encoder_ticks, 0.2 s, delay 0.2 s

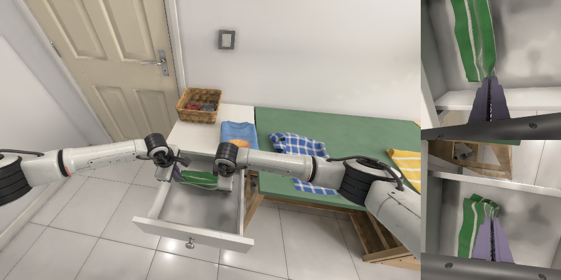R joints 62 19 -88 89 -129 83 173, 476 -63 750, 20 -7 -98, -97 15 -21, 3. L joints 67 34 -92 90 -118 66 -38, 513 143 750, 21 -7 -98, -96 16 -21, 3. Torso joints 366. Base. Head 0 45. Camera 151 0 1338, 71 0 -71, 0 -100 0
2752,2261,1047,3063,581,2992,4011,3,2811,2438,998,3077,700,2798,1621,3,366,0,0,2048,2049,2561

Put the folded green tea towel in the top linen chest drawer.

2653,2254,1091,3074,519,3016,4012,0,2769,2456,973,3105,677,2780,1643,1,366,0,0,2048,2049,2560
